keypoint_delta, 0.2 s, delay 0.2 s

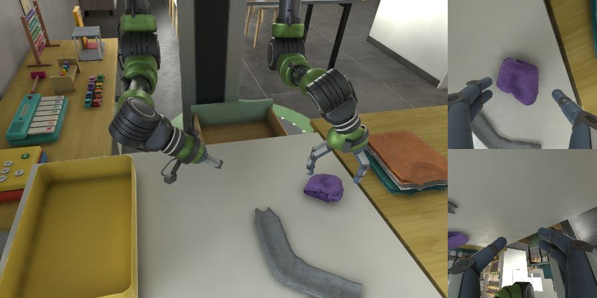R -27 528 589, 31 77 56, -88 0 48, 51, tips 0 -34 146, 12 33 147, -12 33 147. L 308 554 582, 0 100 1, 95 0 -32, 98, tips 0 58 146, 12 -56 147, -12 -57 147. Base. Camera 1416, 3 64 77, 100 -4 0

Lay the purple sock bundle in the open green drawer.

R500500500497500502504500498t500500500i500499500m500500500 L499506501505499494496499504t500505500i500495500m500495500 B500500500
